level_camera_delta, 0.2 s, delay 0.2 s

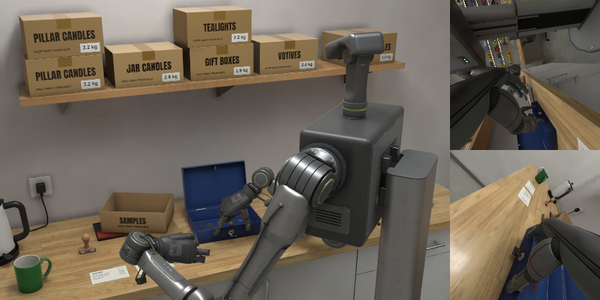R 13 981 1835, -7 97 25, -95 1 -30, 78, tips 20 -9 148, 19 121 149, 8 52 88, -12 48 78, -25 46 71. L -129 894 1509, 12 48 87, -99 0 14, 61, tips 18 -16 148, 28 -95 149, 7 -96 149, -11 -48 78, -26 -46 71. Camera 1029, 0 34 94, 100 1 0

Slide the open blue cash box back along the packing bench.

R472501571500497501501t496500500i499500500m500500500r500500500l500500500 L500500501500500500501t500500500i500500500m500501500r500500500l500500500
